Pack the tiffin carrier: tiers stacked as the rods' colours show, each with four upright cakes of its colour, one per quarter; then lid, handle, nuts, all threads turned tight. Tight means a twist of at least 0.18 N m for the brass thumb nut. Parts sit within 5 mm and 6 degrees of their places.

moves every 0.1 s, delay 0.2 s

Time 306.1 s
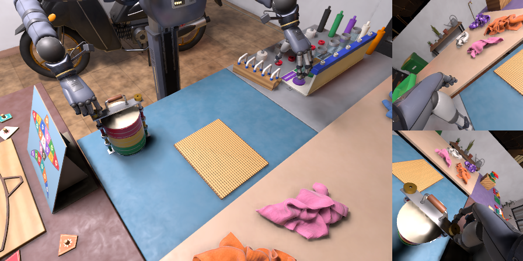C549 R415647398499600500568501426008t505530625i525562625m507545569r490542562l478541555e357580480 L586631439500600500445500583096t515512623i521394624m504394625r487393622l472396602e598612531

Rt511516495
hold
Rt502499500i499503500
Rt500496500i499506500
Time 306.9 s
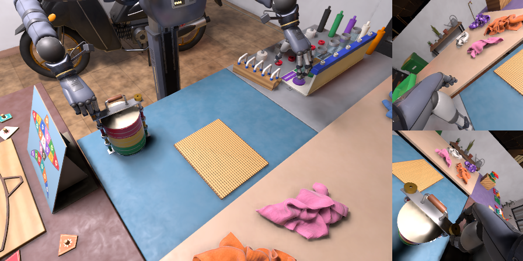C549 R415647398499600500568501426018t515524624i515569625m507545569r490542562l478541555e357580480 L586631439500600500445500583096t515512623i521394624m504394625r487393622l472396602e598612531

Rt489509500i511492500
Rt497510499i503491499
Rt507513499i496488498
Rt511514498i492486496
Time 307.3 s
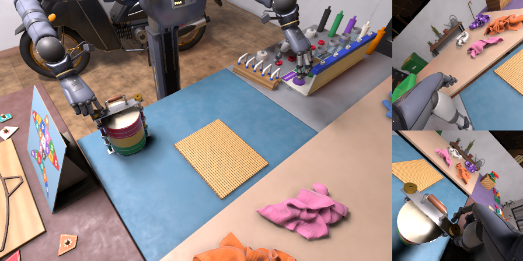C549 R415647398499600500568501426012t499528625i531564625m507545569r490542562l478541555e357580480 L586631439500600500445500583096t515512623i521394624m504394625r487393622l472396602e598612531

Rt513509499i493489496
hold
Rt513509499i494490496
Rt513510497i493490495
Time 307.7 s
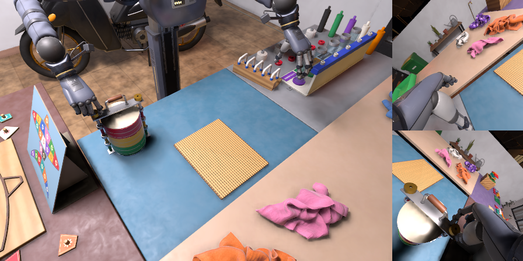C549 R415647398499600500568501426003t501534624i529559625m507545569r490542562l478541555e357580480 L586631439500600500445500583096t515512623i521394624m504394625r487393622l472396602e598612531

Rt513511497i492489495
Rt513512496i493489495
Rt512514495i494488495
Rt512515495i496487495
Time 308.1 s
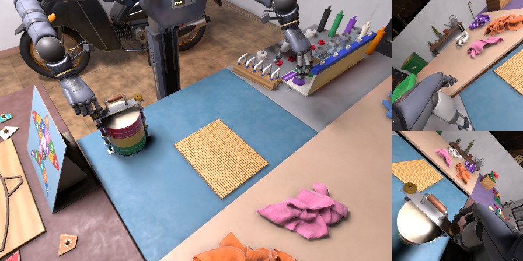C549 R415647398499600500568501426009t506530625i525562625m507545569r490542562l478541555e357580480 L586631439500600500445500583096t515512623i521394624m504394625r487393622l472396602e598612531

Rt510516495i497486495
Rt503500500i497502500
Rt501497500i499504500
Rt500496499i500505500
